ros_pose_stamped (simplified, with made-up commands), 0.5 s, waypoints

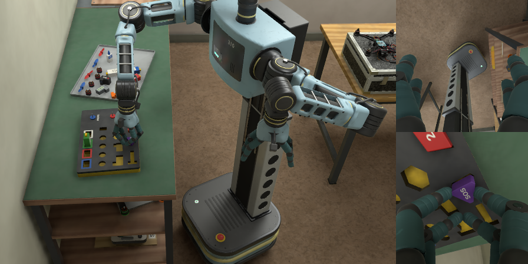R 483 -70 904, 11 11 -99, -63 77 1, 24, tips 19 -19 131, 19 21 131, -19 8 127, -19 -6 127. L 235 422 1173, 0 0 -100, 80 -60 0, 112, tips 19 66 131, 19 -66 131, -19 -66 131, -19 66 131. Base. Camera 821 1028 2046, -36 -62 -70, -88 48 3
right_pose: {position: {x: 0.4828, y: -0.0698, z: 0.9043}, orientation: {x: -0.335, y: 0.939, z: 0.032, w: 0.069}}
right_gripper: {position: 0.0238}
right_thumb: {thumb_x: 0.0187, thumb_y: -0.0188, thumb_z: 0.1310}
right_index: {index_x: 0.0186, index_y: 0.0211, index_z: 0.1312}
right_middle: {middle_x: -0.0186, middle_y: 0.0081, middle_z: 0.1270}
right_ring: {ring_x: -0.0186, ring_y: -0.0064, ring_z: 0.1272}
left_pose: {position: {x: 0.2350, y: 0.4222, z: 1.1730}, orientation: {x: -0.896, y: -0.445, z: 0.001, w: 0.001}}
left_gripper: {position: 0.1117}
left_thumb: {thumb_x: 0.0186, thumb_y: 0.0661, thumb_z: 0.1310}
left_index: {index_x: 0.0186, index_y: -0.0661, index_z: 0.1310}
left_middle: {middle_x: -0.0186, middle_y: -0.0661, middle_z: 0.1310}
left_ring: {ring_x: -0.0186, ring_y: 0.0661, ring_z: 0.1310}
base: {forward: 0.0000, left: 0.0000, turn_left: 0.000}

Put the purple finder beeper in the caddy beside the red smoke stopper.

right_pose: {position: {x: 0.4824, y: -0.0701, z: 0.8972}, orientation: {x: -0.335, y: 0.939, z: 0.032, w: 0.069}}
right_gripper: {position: 0.0093}
right_thumb: {thumb_x: 0.0187, thumb_y: -0.0138, thumb_z: 0.1300}
right_index: {index_x: 0.0186, index_y: 0.0132, index_z: 0.1292}
right_middle: {middle_x: -0.0186, middle_y: 0.0065, middle_z: 0.1266}
right_ring: {ring_x: -0.0186, ring_y: -0.0052, ring_z: 0.1268}
left_pose: {position: {x: 0.2349, y: 0.4222, z: 1.1730}, orientation: {x: -0.896, y: -0.445, z: 0.001, w: 0.001}}
